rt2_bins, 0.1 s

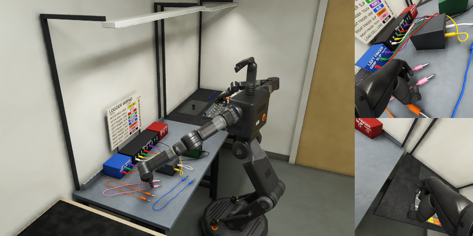R 399 -386 1000, 0 0 -100, 100 8 0, 16, tips 17 25 106, 17 69 107, 6 44 74, -10 40 66, -22 39 60. L 296 633 850, -10 -14 -99, -80 60 0, 16, tips 17 -25 106, 17 -69 108, 7 -43 74, -10 -40 66, -21 -39 60. Base. Camera -676 1623 1947, 55 -71 -43, -79 -61 -1

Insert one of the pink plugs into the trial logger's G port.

0 128 128 128 128 128 128 211 128 128 128 128 128 128 128 128 128 128 128 128 128 128 128 126 126 123 128 128 128 213 128 128 128 128 128 128 128 128 128 128 128 128 128 128 128 128 128 128
